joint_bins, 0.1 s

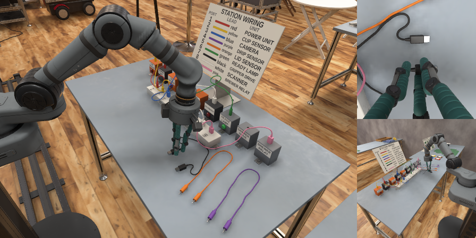R joints 25 4 46 87 -21 62 -168, 541 -269 57, -12 0 -99, -81 -58 10, 20. Torso joints 755. Base. Camera 180 -791 694, 45 65 -62, 82 -57 0

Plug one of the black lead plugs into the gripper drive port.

128 127 113 131 126 133 127 0 128 128 128 128
